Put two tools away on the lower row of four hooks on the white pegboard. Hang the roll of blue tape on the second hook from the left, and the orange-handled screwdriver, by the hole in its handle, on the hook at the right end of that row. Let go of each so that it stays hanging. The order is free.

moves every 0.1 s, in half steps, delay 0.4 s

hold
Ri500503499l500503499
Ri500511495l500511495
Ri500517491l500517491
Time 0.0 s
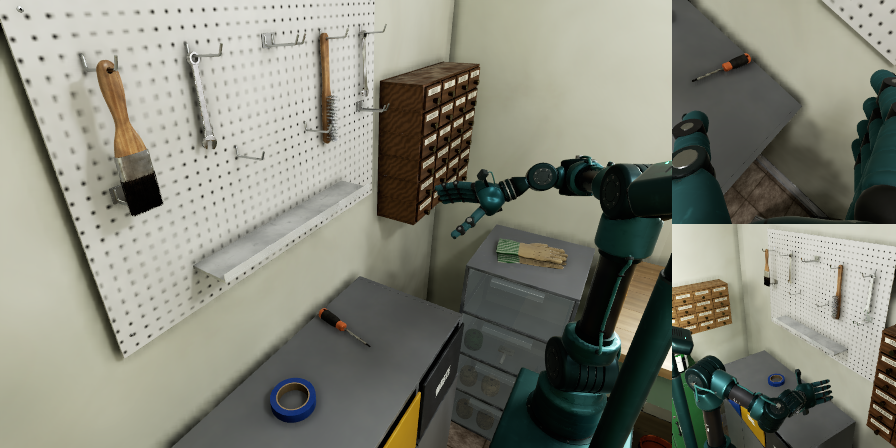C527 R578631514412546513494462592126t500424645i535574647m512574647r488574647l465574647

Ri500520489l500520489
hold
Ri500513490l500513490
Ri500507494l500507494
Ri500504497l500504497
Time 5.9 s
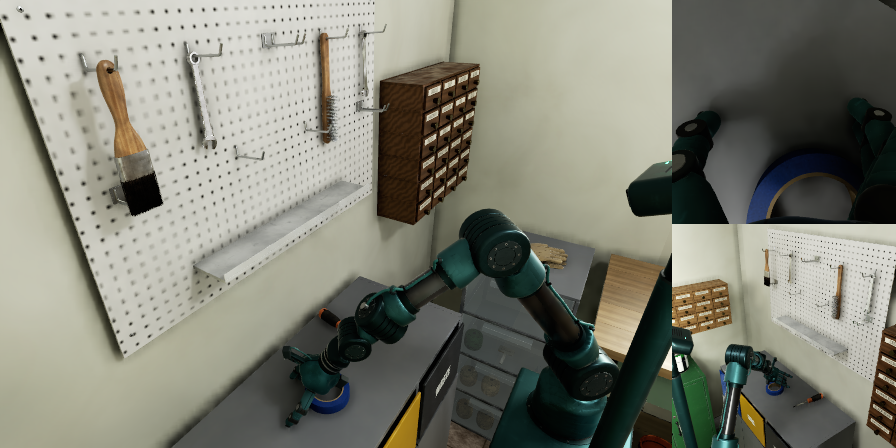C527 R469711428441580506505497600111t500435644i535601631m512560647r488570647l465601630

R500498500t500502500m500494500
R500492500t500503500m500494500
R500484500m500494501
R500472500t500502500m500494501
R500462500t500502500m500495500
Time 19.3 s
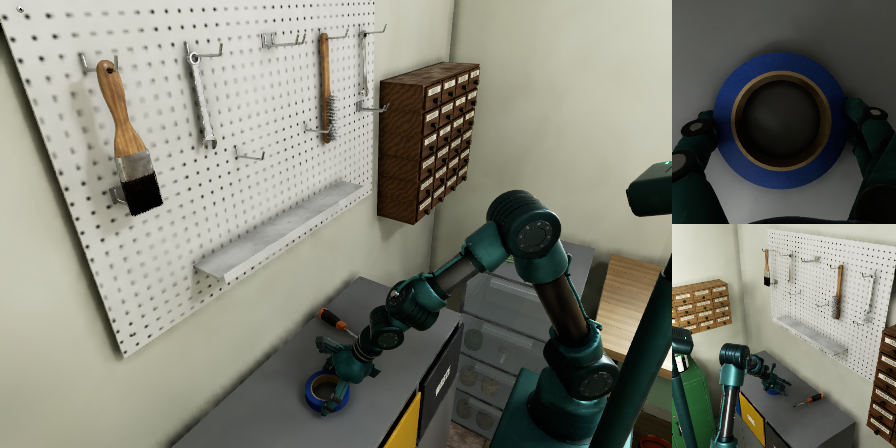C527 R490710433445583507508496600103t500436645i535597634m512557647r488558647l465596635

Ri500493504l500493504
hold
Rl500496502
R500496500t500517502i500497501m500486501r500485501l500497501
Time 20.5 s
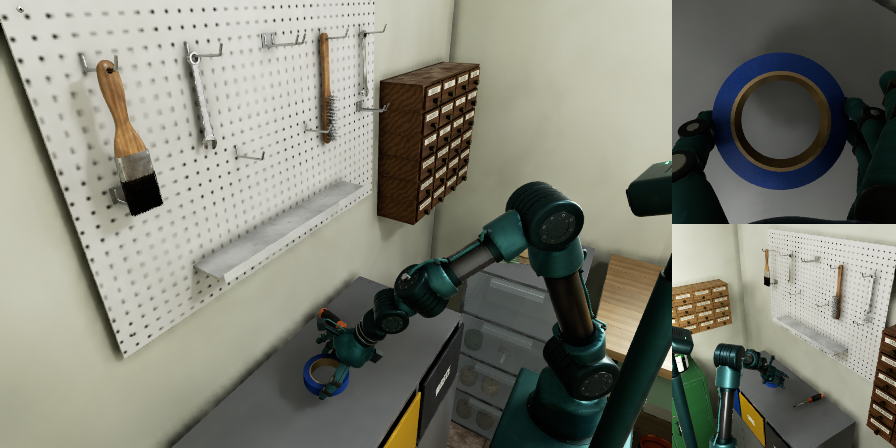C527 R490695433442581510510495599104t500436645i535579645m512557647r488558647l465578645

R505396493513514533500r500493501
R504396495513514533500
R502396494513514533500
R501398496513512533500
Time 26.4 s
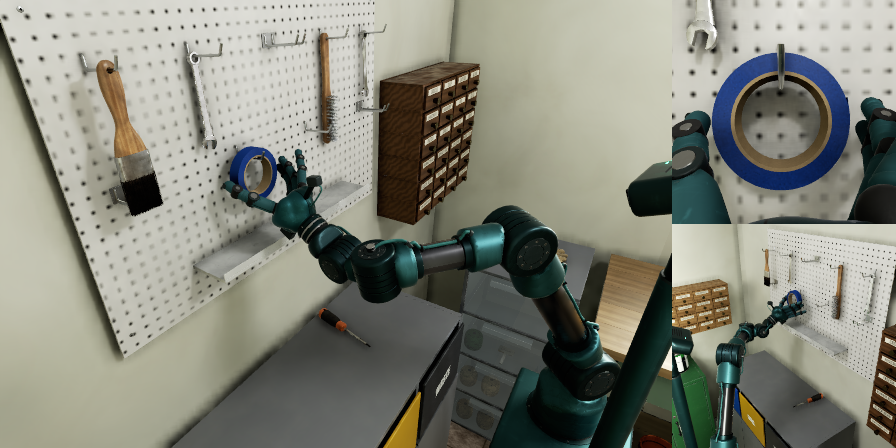C527 R459577454431450552561500580126t500426645i535600631m512572647r488572646l465601630

R559534469493502491500t500505500m500494500r500493501
R564546477492504488500t500509500m500491500r500490500
R562562489489504485500t500511500m500490500r500489500
R554576503485504482500t500510500m500489500r500490500
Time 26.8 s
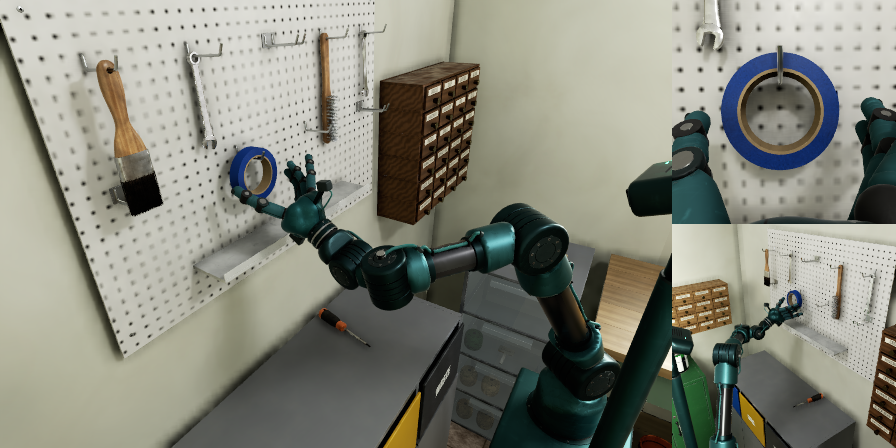C527 R465579449431451553561500579126t500426645i535602629m512572647r488572646l465601631

R548584514482506478500t500508500m500489500r500490500
R544590521483508477500t500506499m500489500r500489500
R544592525482506474500t500506499m500489500r500489500
R545592523482506474500t500507499m500488500r500489500
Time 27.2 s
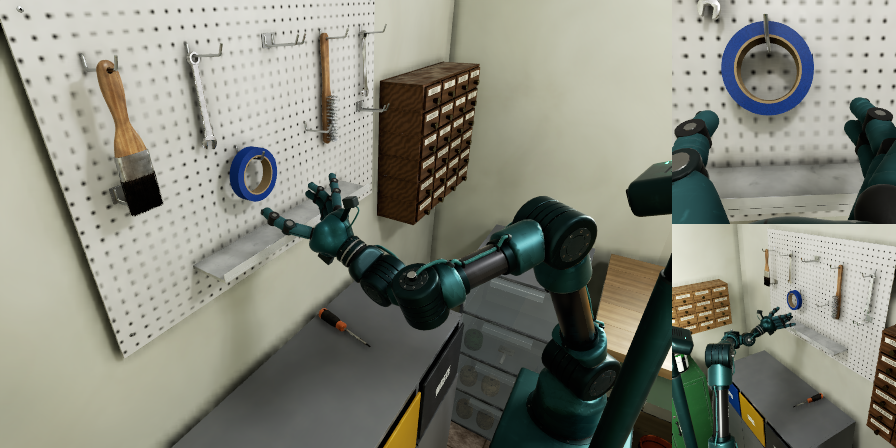C527 R478590446428462557562500578108t500435645i535602629m512561647r488561647l465600631

R547592524481506476500t500508500m500488500r500489500
R544592525481506476500t500509500m500488500r500488500
R541592528482506474500t500510500m500489500r500488500
R533590532482506474500t500510500m500495500r500490500
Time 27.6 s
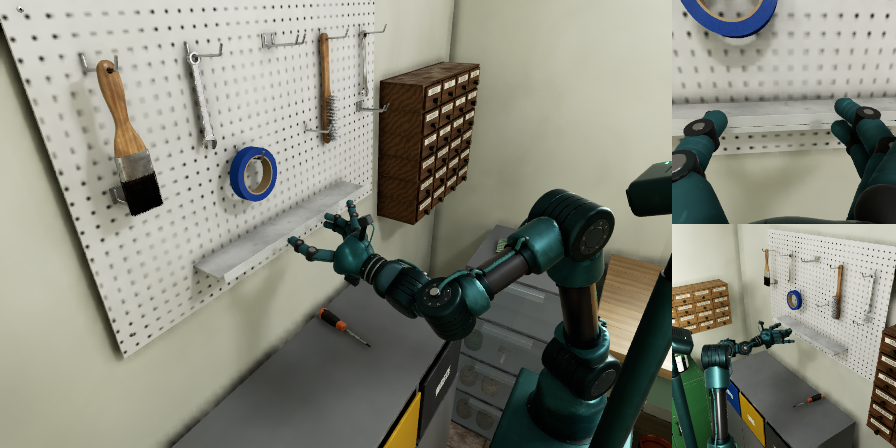C527 R488610450425482564565499576089t500442645i535602629m512548647r488549647l465600631

R522588538482504474500t500511500m500495500r500495500
R511588545480504473500t500511500m500496500r500497500
R500586551479504471500t500510500r500498500
R494584557479504471500t500510500
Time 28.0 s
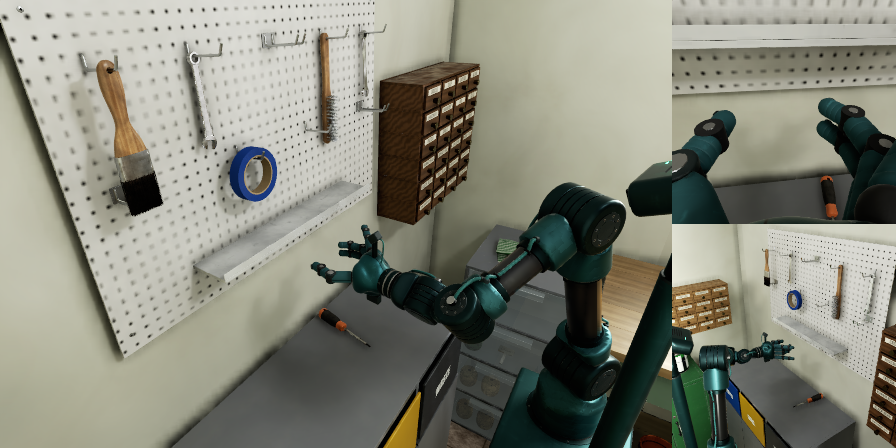C527 R497630455426503568568497574067t500450645i535602629m512535647r488535647l465600631

R490584562479504471500t500501499m500498499r500497499l500502498
R488584560479504471500t500500499m500499500r500499500
R486584561479504471500t500502500
R486584561480504473500t500501500
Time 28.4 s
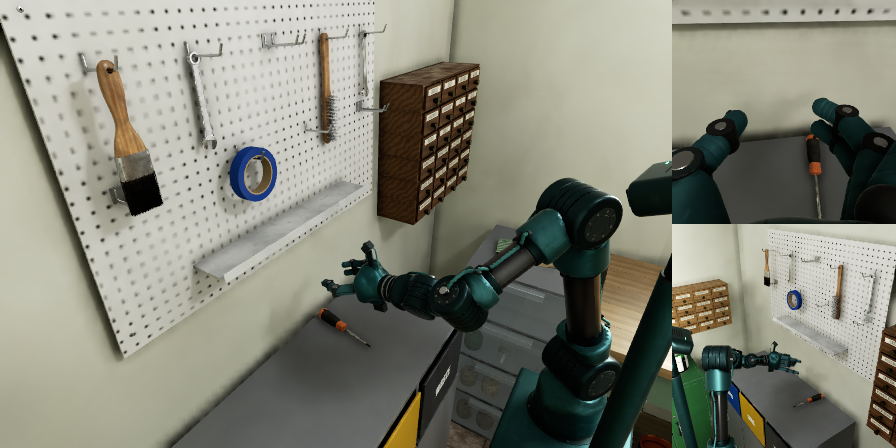C527 R499650465431527568569494572053t500460645i535602629m512531647r488531647l465600631

R485584563480504473500t500505499i500498501m500497499r500497499l500502498
R486582559480502473500t500502500i500500499m500501500r500501500l500503497
R486584559481502476500t500504500i500501499m500501500r500501500
R489580553485502482500t500503500i500501500m500499500r500499500l500503497
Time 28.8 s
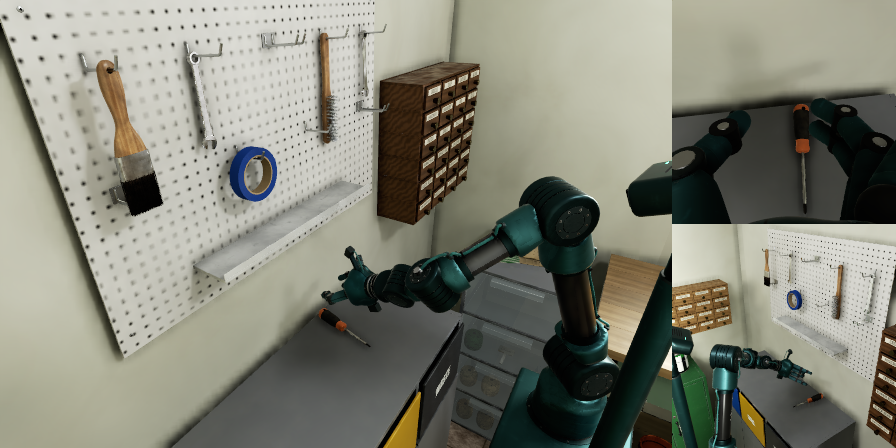C527 R496668479442551564570491571050t500462644i535602629m512530647r488530647l465600632

R491572546488500487500t500500501i500501500m500501500r500501500
R494556534493500491500t500502500l500504496
R495538524l500504496
R497524514499500497500
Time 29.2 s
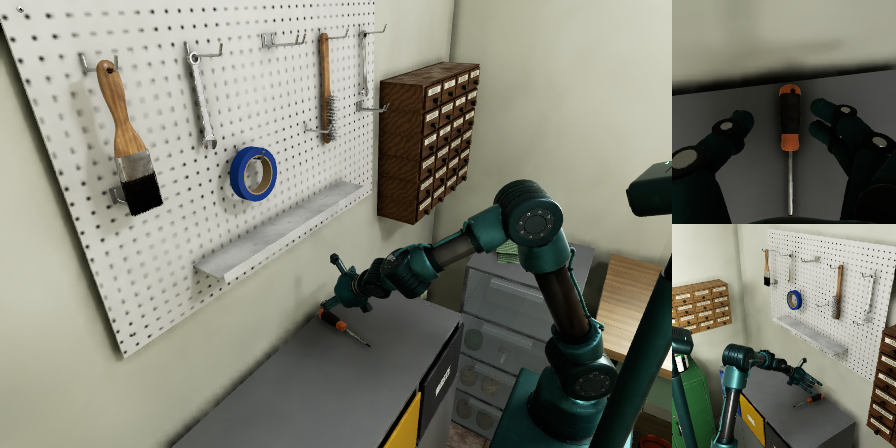C527 R494687491454568557569488571047t500465644i535602629m512530647r488530647l465599632

R500512506498500499500
hold
Rl500504496
hold
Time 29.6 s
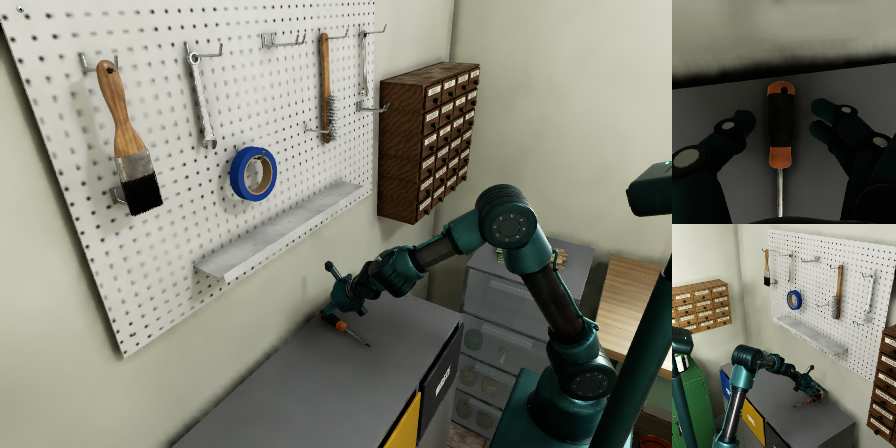C527 R493698498458573554569487571046t500466644i535603629m512530646r488530647l465599633

R500502500t500502500m500498500r500498500
R500510500t500503500
R500520500500502500500t500501500m500500501r500499500
R500532500t500501500m500499500r500499500
R500540500500502500500t500508499i500498501m500494499r500494499l500503498
R502542501500502500500t500501500i500500499m500499500r500499500l500505496
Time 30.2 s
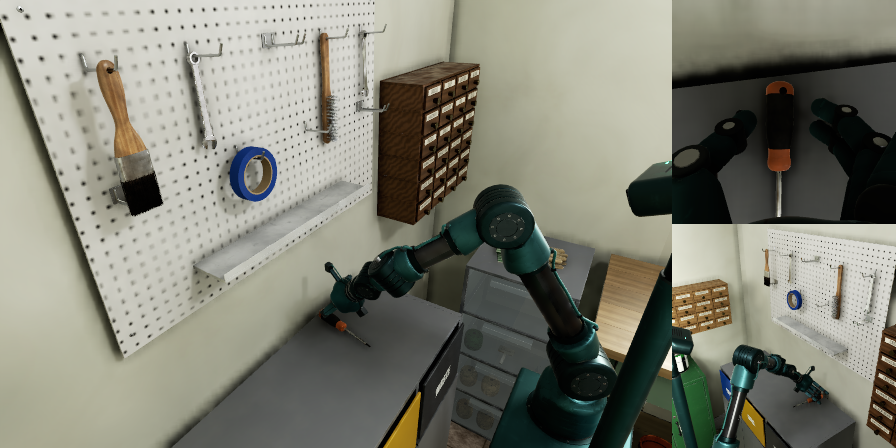C527 R493699498458574553569488572045t500467644i535603629m512530646r488530647l465598633

R502538501t500506499i500499500m500496499r500496499l500503497
R500526500t500501500i500502498m500499500r500499500l500503497
R500516500t500504500m500495500r500496500
Rt500504501l500503497
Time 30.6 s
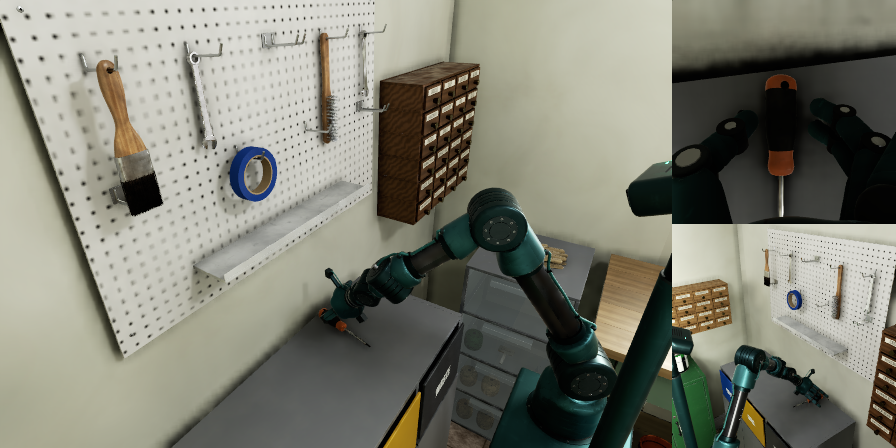C527 R493705499459574553570488571041t500469644i535602630m512528647r488528646l465598633

R500502500t500504500m500496500r500496500
Rt500504500m500496500r500496500
Rt500502500m500495500r500496500
Rt500500499m500501500
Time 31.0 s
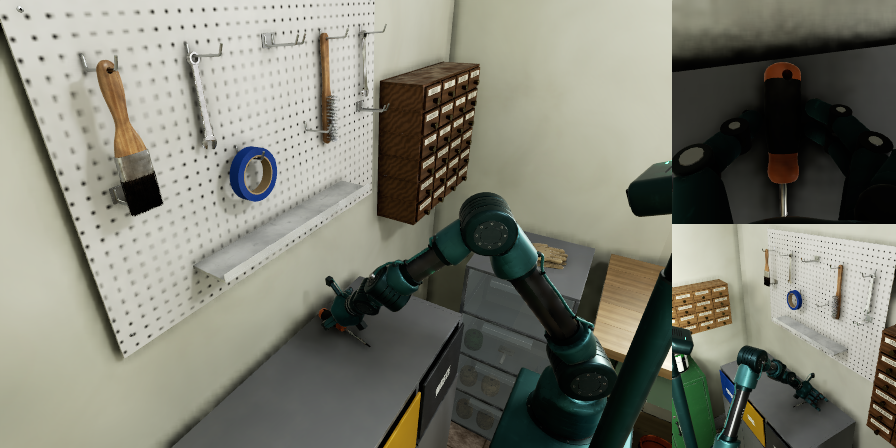C527 R493711499459574554570488570035t500472644i535602629m512525646r488525646l465599632

Rt500506498i500499501m500496499r500497499l500503498
Rt500513496i500497503m500492497r500493498l500499500
Rt500518494i500495505m500487496r500488496l500496503
R500498500i500494505l500494505
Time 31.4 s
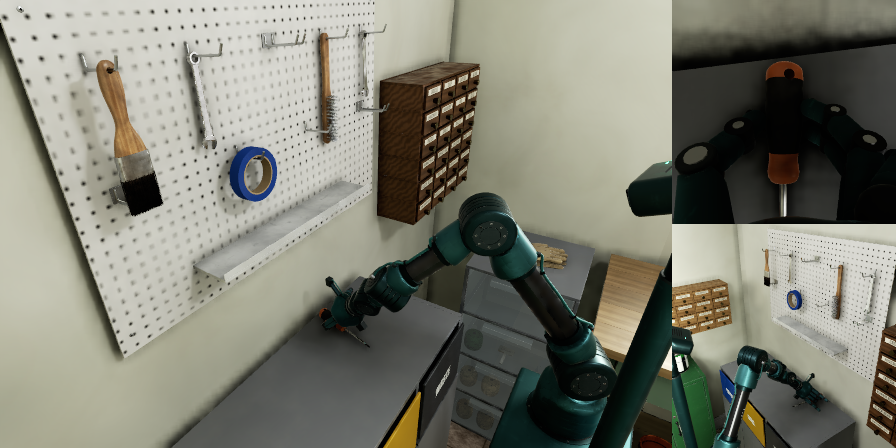C527 R493711499459574554570488570028t500475645i535603629m512521647r488521646l465599632

R500494500i500494505m500487496r500488496l500494505
R501488498i500494505l500493505
R503480499i500493505r500487496l500494505
R503470497l500494504
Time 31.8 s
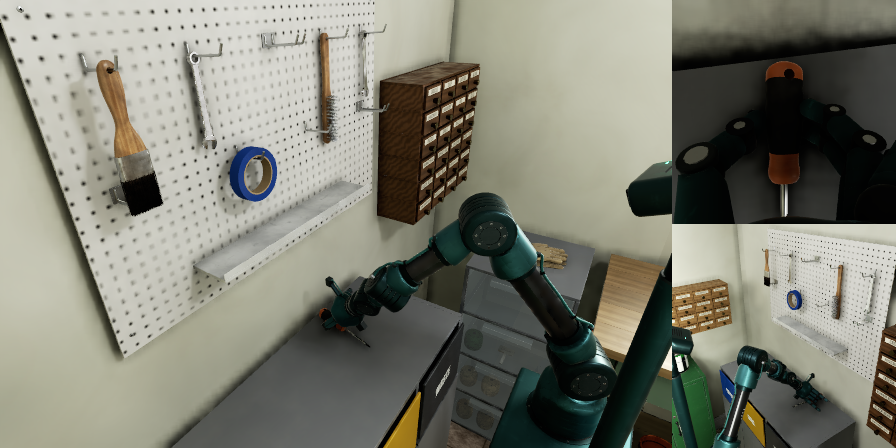C527 R493711499459574554570488570026t500477644i535600631m512521646r488520646l465597633

R506462496i500494504l500494504
R506458496i500493504
R505460498
R503478497
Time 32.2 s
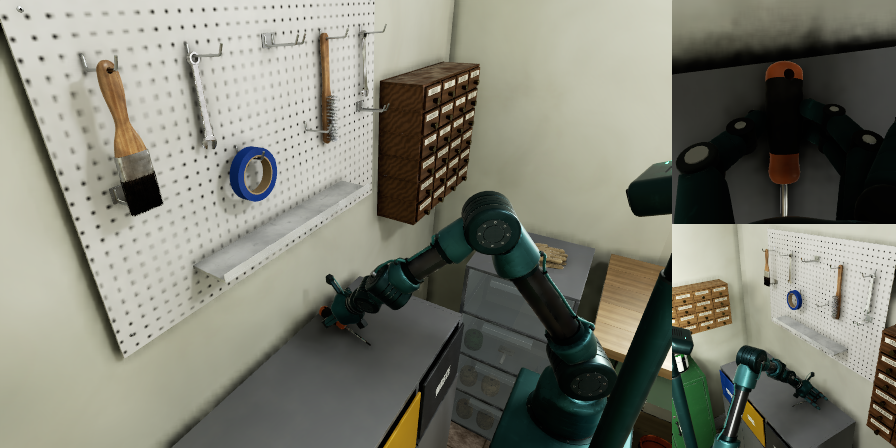C527 R493708498459574554570488570025t500477644i535592638m512520646r488520646l465590639

Ri500495502
R500500500
Ri500495502l500501499
R502496501t500515495i500496502m500488496r500489496
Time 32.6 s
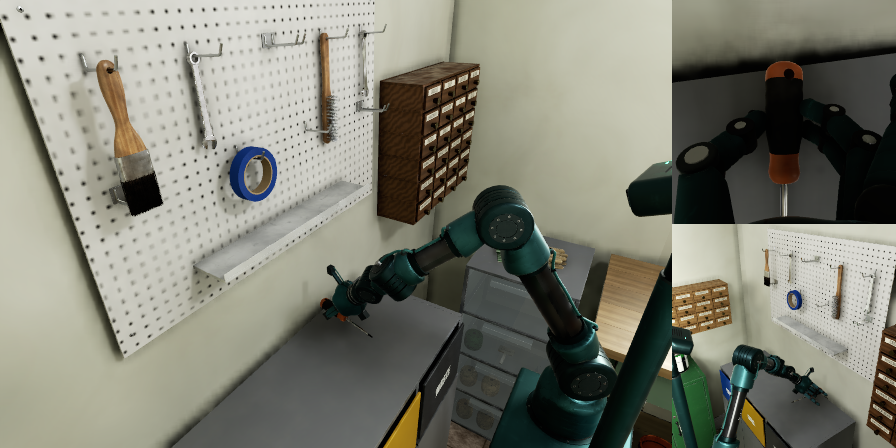C527 R494701498459574554570488570025t500477644i535586641m512520646r488520646l465585642

R506488500t500514496m500489497l500500499
R514472503502500501500t500513496m500490497r500490497l500498501
R522452504t500512496l500496502
R532434506503500503500r500491497l500495502
R542418507507498505500m500491497
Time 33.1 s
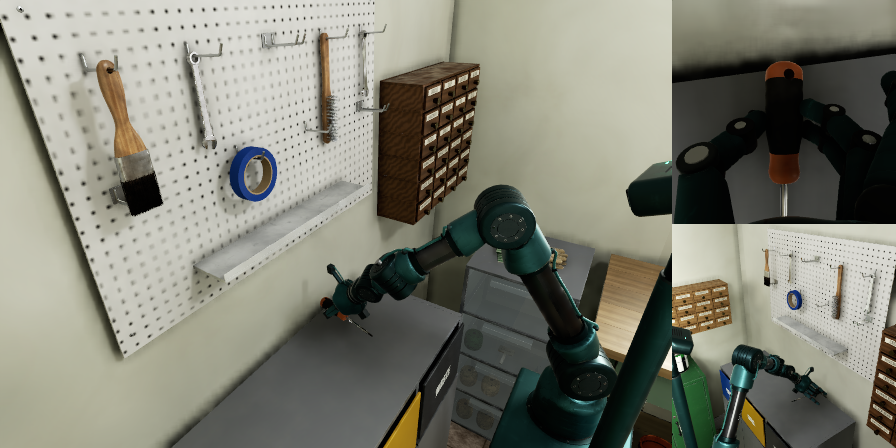C527 R495699497459574554570488570025t500477644i535580644m512520646r488520646l465585642

R548410507509498505500l500497501
R552406509510498508500t500511496l500498501
R552406509512498509500
R557406508514498509500t500511497
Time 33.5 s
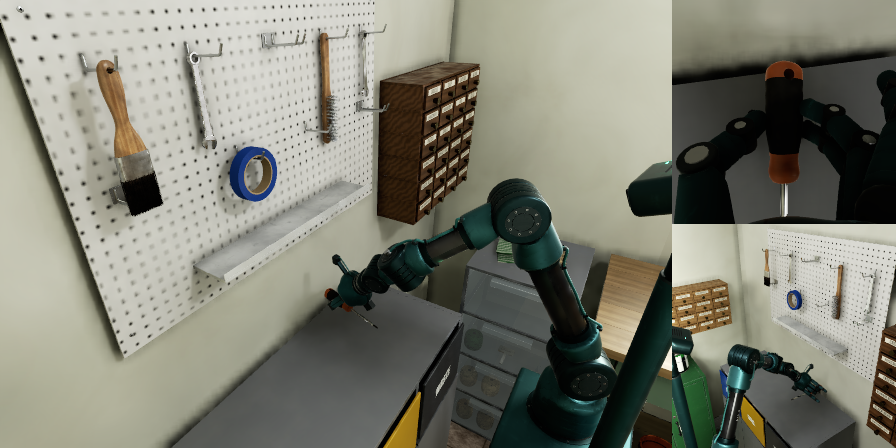C527 R499690498458572555570487570026t500477644i535578645m512520646r488520646l465582643

R557406508515498510500m500491498
R557408508515496510500
R554410510515496510500
R553408511515498510500
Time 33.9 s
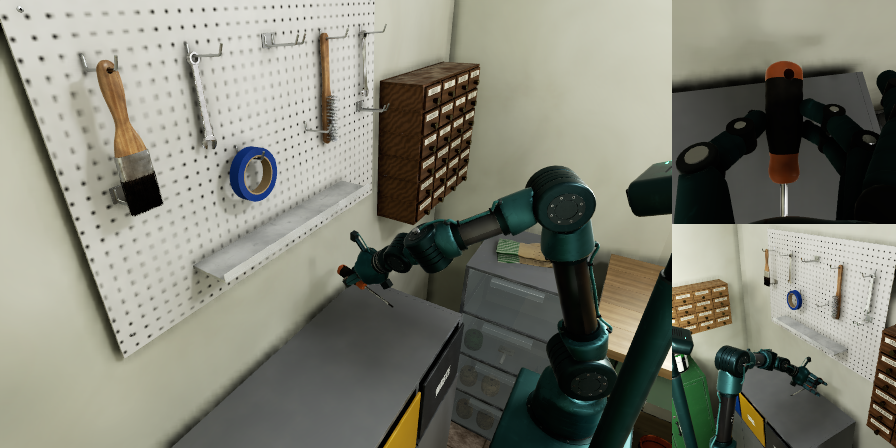C527 R510670500453566559570486571026t500477644i535578645m512520646r488520646l465578645

R548406514514498509500
R545404517512498509500
R542404520512498509500
R538400523512498509500
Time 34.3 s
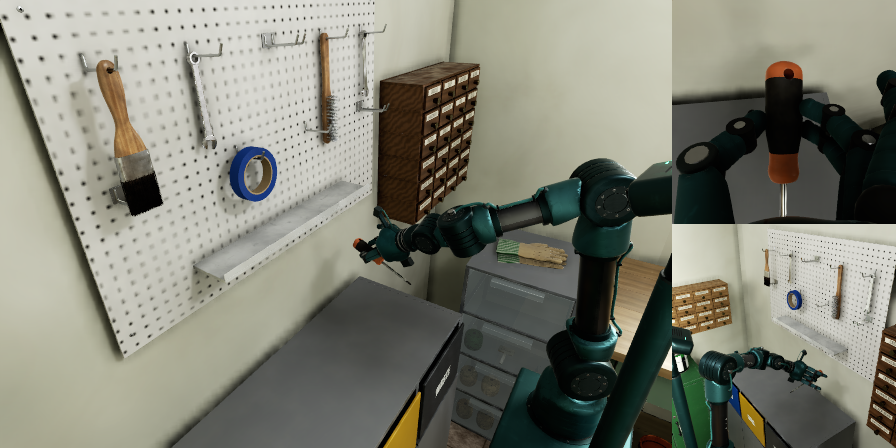C527 R522650502447555565569483571026t500476644i535578645m512520646r488520646l465578645

R534402523512498509500
R531402525512500509500
R533400525512500507500
R534400523512498507500
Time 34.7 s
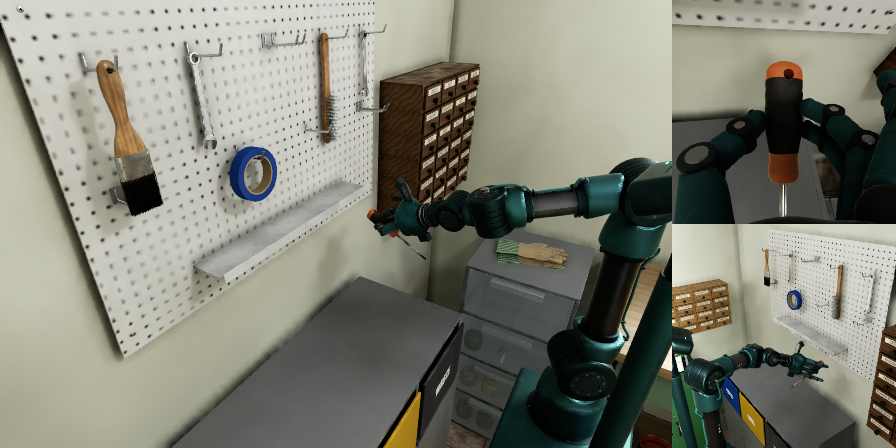C527 R532629505442544569569481570026t500476644i535578645m512520646r488520646l465578645

R534400523512498509500
R533402525512498509500
R529406526510498508500
R520410527508500507500
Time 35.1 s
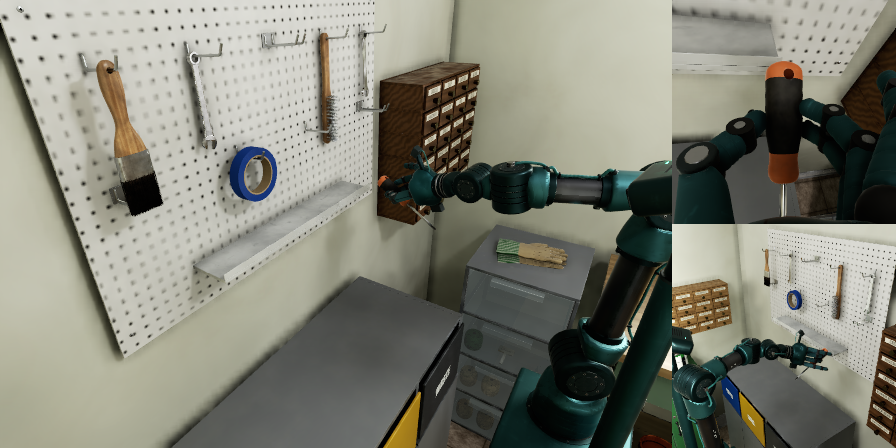C527 R539608510439535572569479569026t500476644i535578645m512520646r488520646l465578645

R507418528509500505500
R493426531
R482434530503500503500
R477448528503500503500
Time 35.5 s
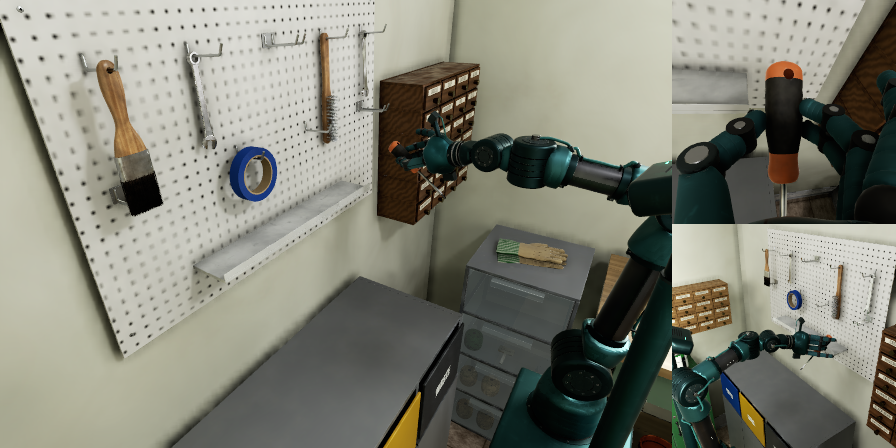C527 R546586515436526573569477568026t500476644i535578645m512520646r488520646l465578645

R478460524
R483472517
R490482509
R497490503
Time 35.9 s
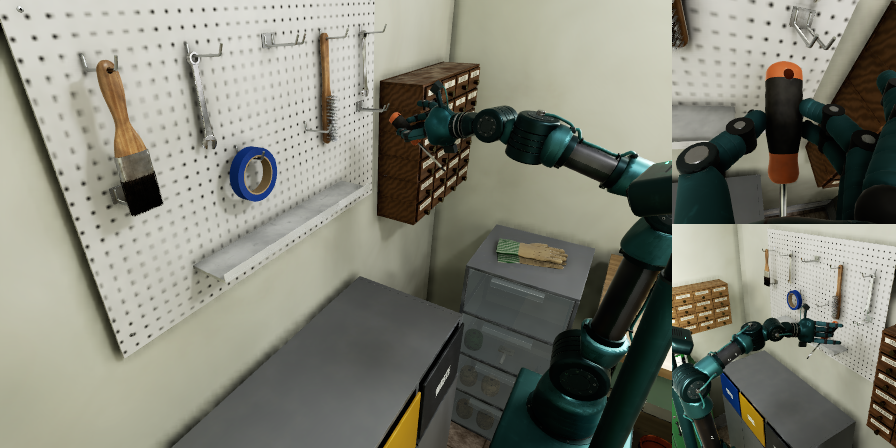C527 R545570522436521574570476568026t500476644i535578645m512520646r488520646l465578645

R497498501
hold
hold
R502498507
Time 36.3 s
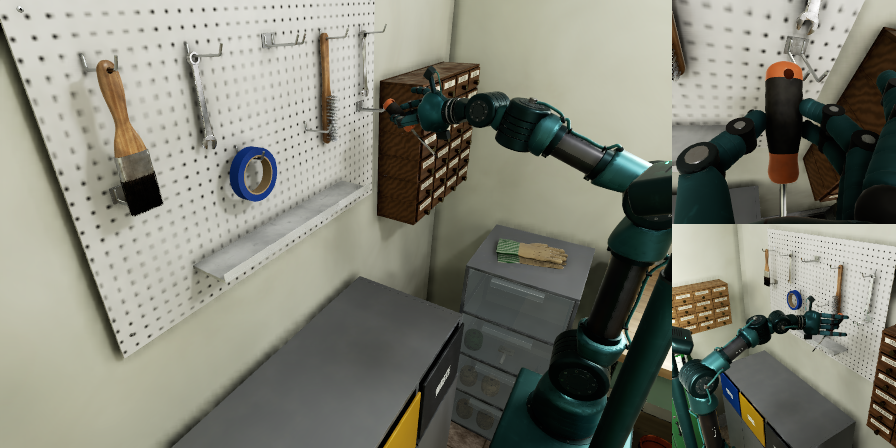C527 R542563526436520574570476567026t500476644i535578645m512520646r488520646l465578645

R504496517499498497500
R506494530497498497500
R507490539497498497500
R507492539498498495500
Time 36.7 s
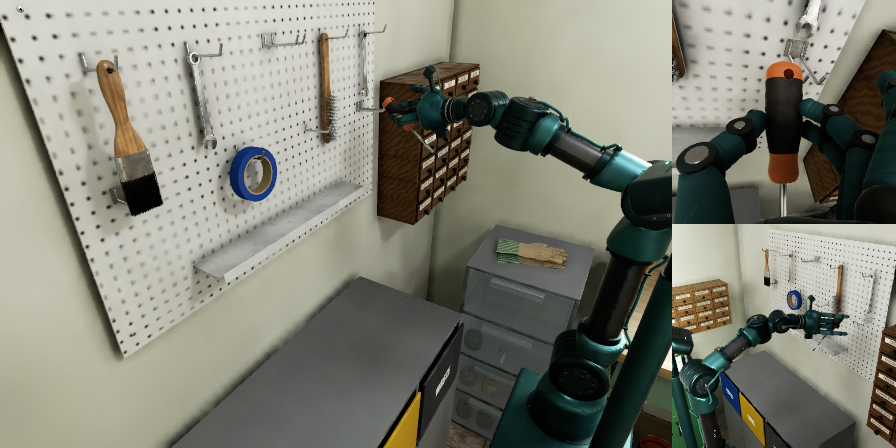C527 R542563526436520574570476567026t500476644i535578645m512520646r488520646l465578645

R506494534498498495500
R499502525497498497500
R497508514497500497500
R493514508498500495500
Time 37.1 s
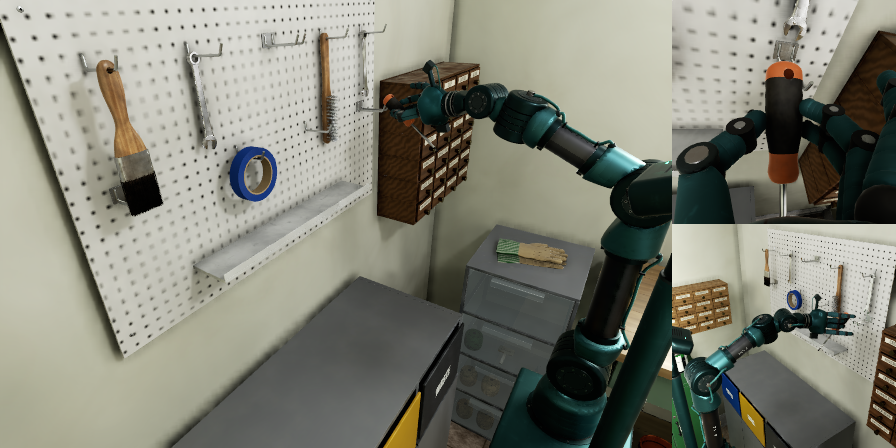C527 R543561532435522573569476569026t500476644i535578645m512520646r488520646l465578645

R492514505498500495500
R494512504497500497500
R497508501
R498504499498500499500
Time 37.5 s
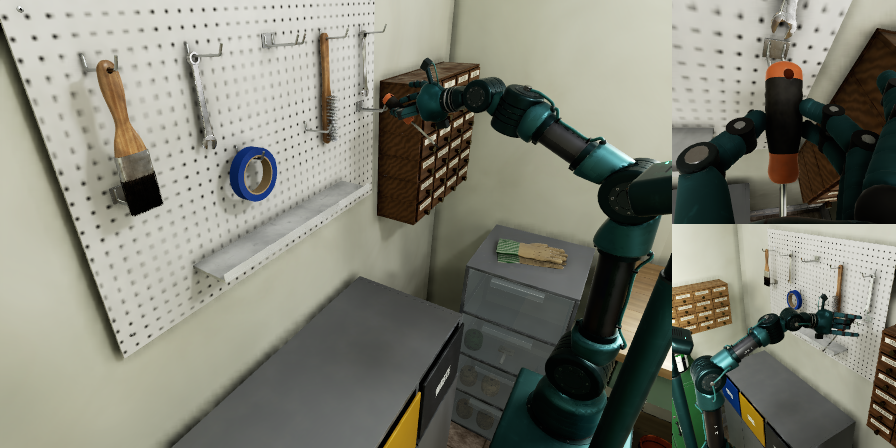C527 R543562537435526572567475570026t500476644i535578645m512520646r488520646l465578645

R500500500
hold
hold
R497504501
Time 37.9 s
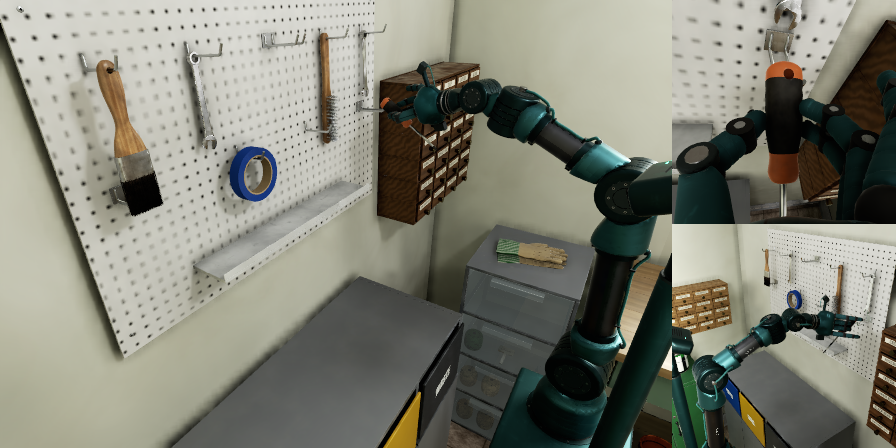C527 R542565538436529571567475570026t500476644i535578645m512520646r488520646l465578645

R495510502
R492514504
R494516504501500503500
R494514504505500504500
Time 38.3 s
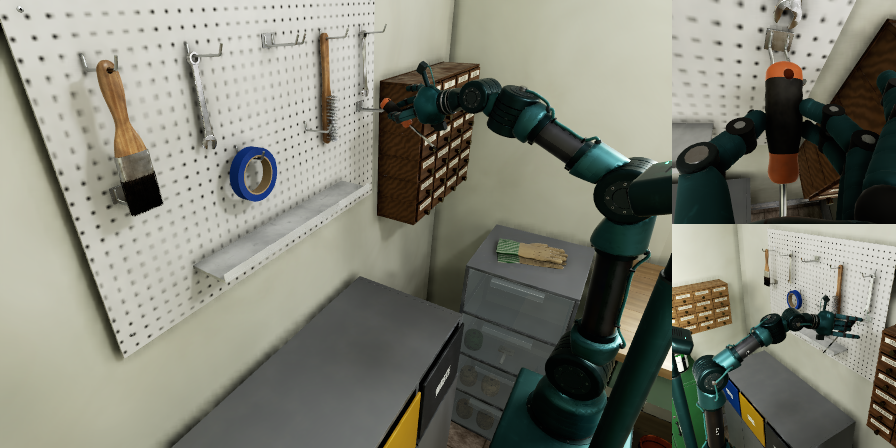C527 R542565538436529571567475570026t500476644i535578645m512520646r488520646l465578645

R497508503504500506500t500509498m500494498r500493498
R497506501t500503499m500498499r500498499
R499504502t500499500m500501500r500501500
hold
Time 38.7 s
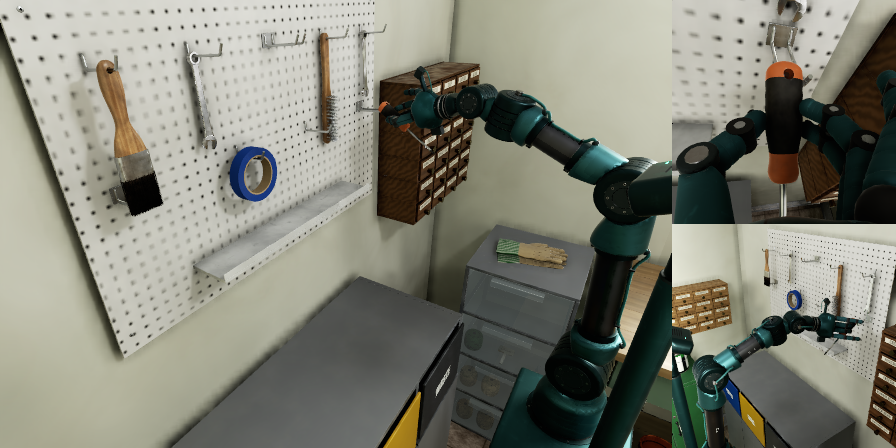C527 R541568539436528571567475570026t500476644i535578645m512520646r488520646l465578645

Rt500499500m500501500r500501500
Rt500499500m500501500r500501500
Rt500497500m500503500r500503500
Rt500493500i500508496m500507500r500507500l500508496
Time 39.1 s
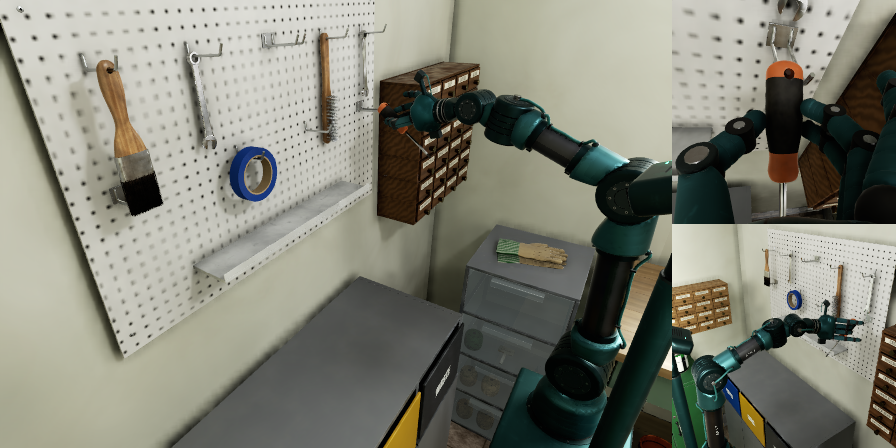C527 R540569539435525572567476570028t500475645i535578645m512521646r488521646l465578645

Rt500490500i500515491m500510500r500510500l500515491
Rt500488500i500517490m500512500r500512500l500519488
Rt500487500i500516490m500512500r500512500l500516490
Rt500487500i500512491m500512500r500512500l500511492
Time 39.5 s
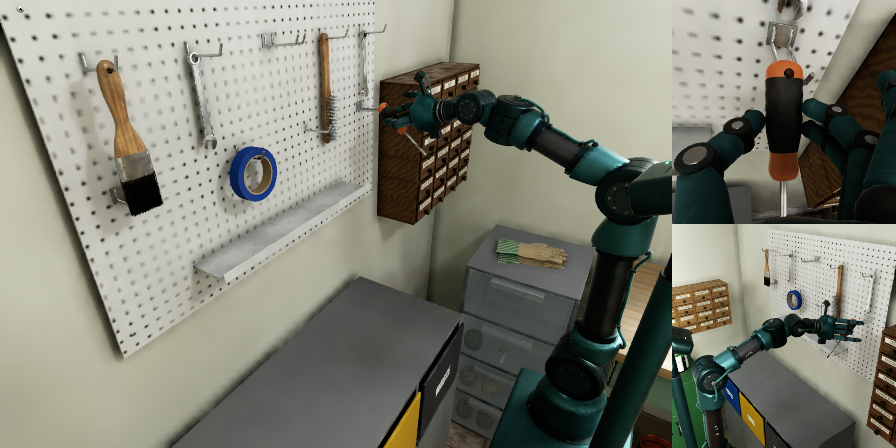C527 R540569539435525572567476570031t500474645i535578645m512523646r488523647l465578645

Rt500486500i500508494m500512500r500512500l500507495
Rt500489500m500510500r500510500
hold
hold
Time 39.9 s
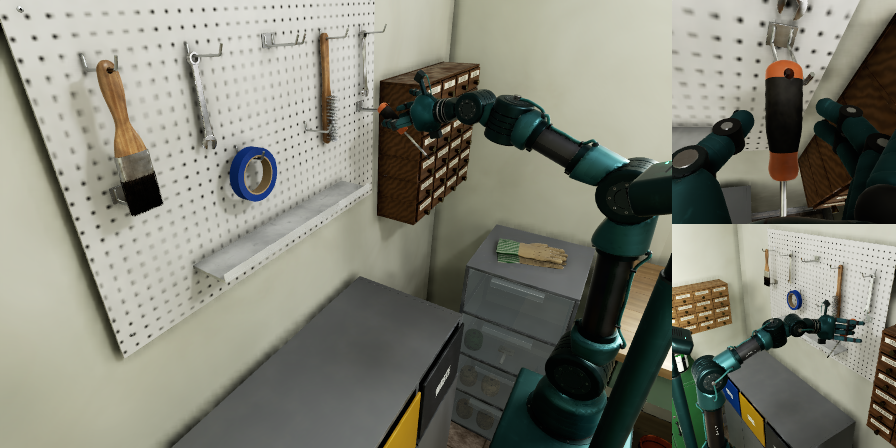C527 R540569539435525572567476570055t500463645i535597634m512536647r488536647l465597633

hold
R501500498
R505500493
R511498487
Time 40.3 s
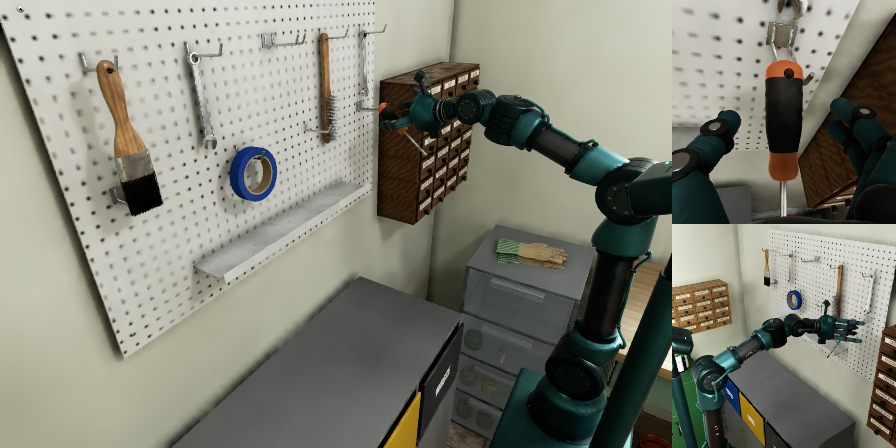C527 R540569539435525572567476570077t500452645i535602629m512547647r488547647l465602629

R525494473502500501500
R539492459503500503500
R553486445504500506500
R559484439505500508500
R560484437505500508500
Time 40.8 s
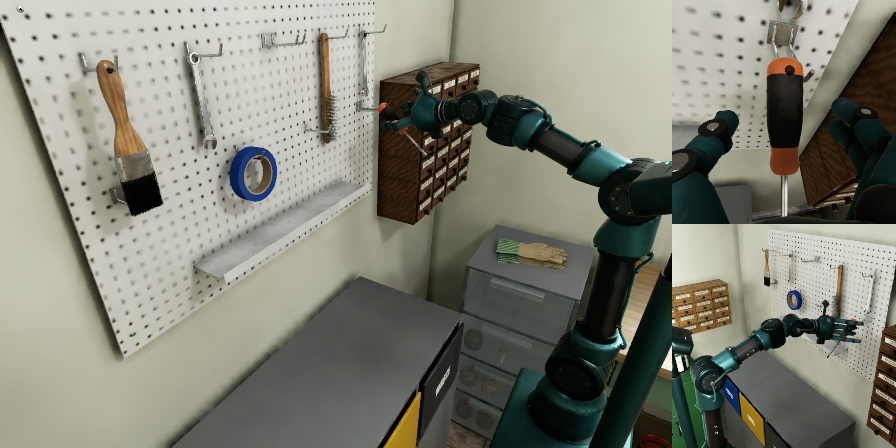C527 R541569538435525572567476570078t500451645i535602630m512547647r488547647l465602629

R554486441504500506500
R543488454503500503500
R528492470503500503500
R514496486
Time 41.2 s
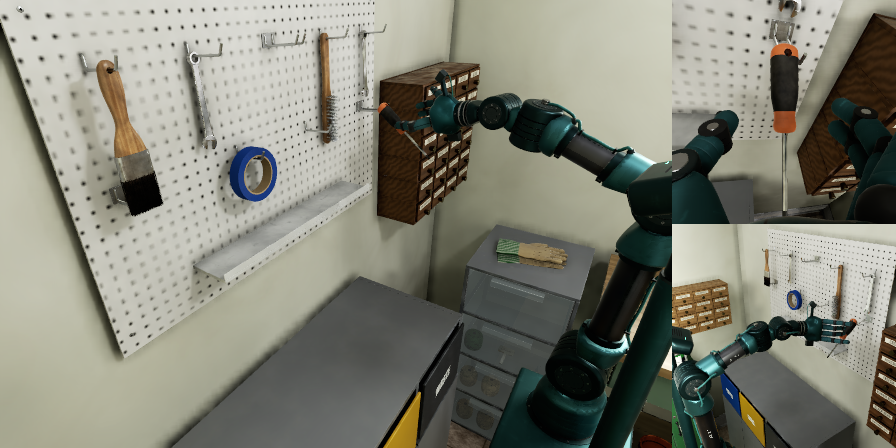C527 R550567529434521572568476569078t500451645i535602630m512547647r488547647l465602630

hold
hold
hold
hold
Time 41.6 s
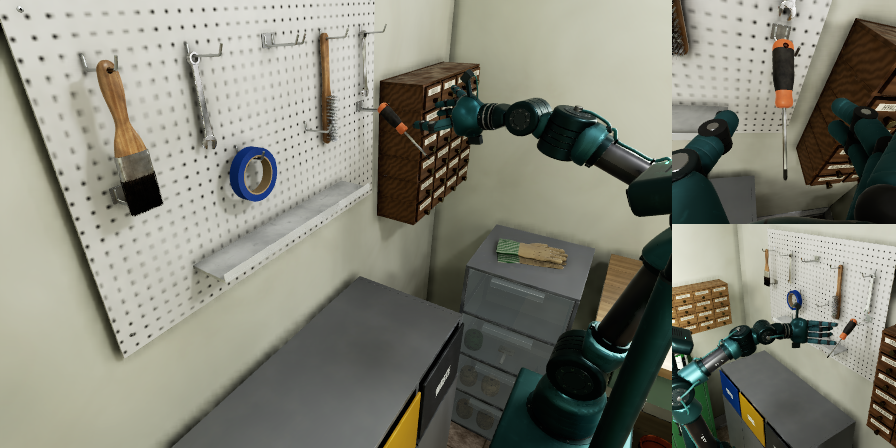C527 R560564517434516573569477568079t500451645i535602630m512547647r488547647l465602630

hold
hold
hold
hold
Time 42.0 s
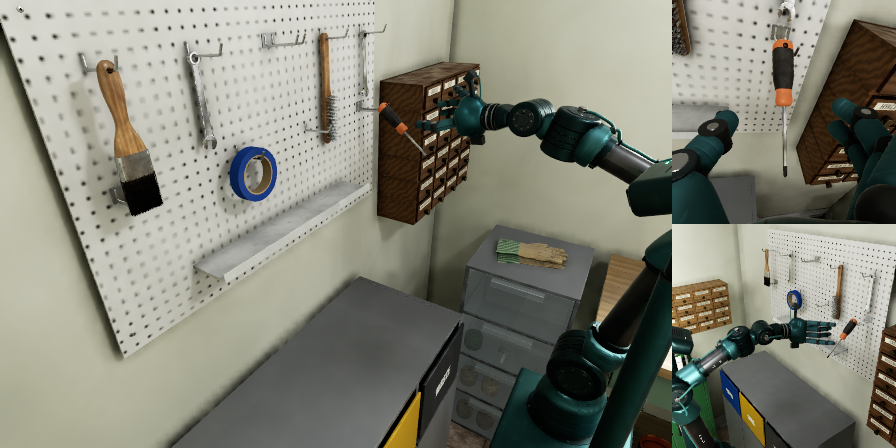C527 R561563516433515573569477568079t500451645i535602630m512547647r488547647l465602630

hold
hold
hold
hold
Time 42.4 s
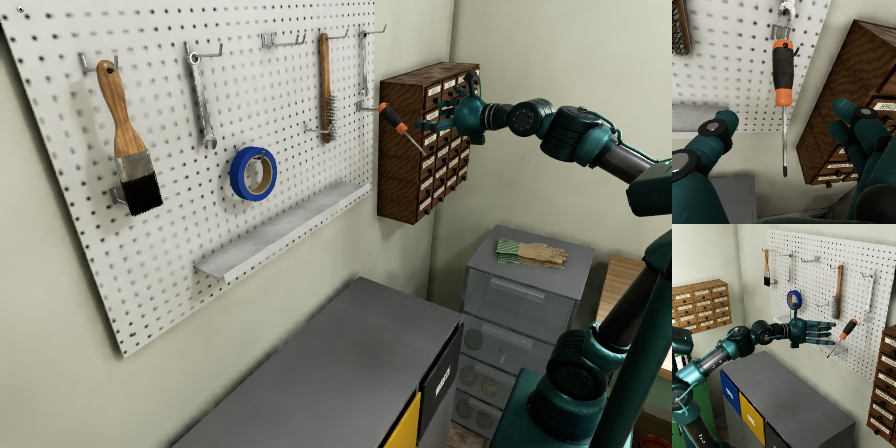C527 R561563516433515573569477568079t500451645i535602630m512547647r488547647l465602630

done
